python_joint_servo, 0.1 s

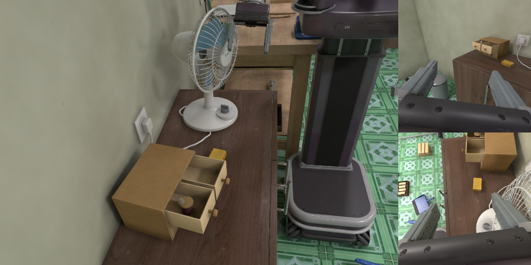R joints 78 -8 41 137 98 41 4, 247 -378 305, 68 -8 -73, 1 -99 12, 94. L joints 9 41 67 99 -58 -100 146, 365 46 225, 66 -74 -7, -74 -64 -21, 94. Torso joints 837. Camera 1073 -313 694, -73 -22 -64, -19 97 -11
right.servo_j([1.370, -0.131, 0.720, 2.389, 1.707, 0.714, 0.068])
right.gripper.move(0.094)
left.servo_j([0.149, 0.710, 1.163, 1.719, -1.012, -1.747, 2.552])
left.gripper.move(0.094)
torso.move(0.837)

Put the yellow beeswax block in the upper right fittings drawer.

right.servo_j([1.369, -0.132, 0.718, 2.391, 1.706, 0.713, 0.070])
left.servo_j([0.152, 0.708, 1.163, 1.721, -1.013, -1.745, 2.552])
